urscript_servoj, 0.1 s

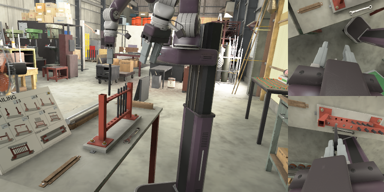R joints -36 28 26 83 0 42 47, 413 70 429, 1 0 -100, -18 -98 0, 11. L joints 55 3 42 97 25 50 -131, 297 402 472, 18 -30 -94, -85 -52 1, 42. Torso joints 961. Base. Camera 490 1166 527, -23 -94 -24, -97 22 5
servoj([-0.6344, 0.4915, 0.4561, 1.4484, -0.0084, 0.7329, 0.8170]) # right
rq_move(225) # right
servoj([0.9570, 0.0469, 0.7263, 1.6917, 0.4287, 0.8719, -2.2856]) # left
rq_move(141) # left
set_torso([0.961])
set_base([0.000, 0.000, 0.0000])

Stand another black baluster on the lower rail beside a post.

servoj([-0.6316, 0.4914, 0.4598, 1.4514, -0.0083, 0.7260, 0.8142]) # right
rq_move(255) # right
set_base([0.000, 0.000, -0.0001])
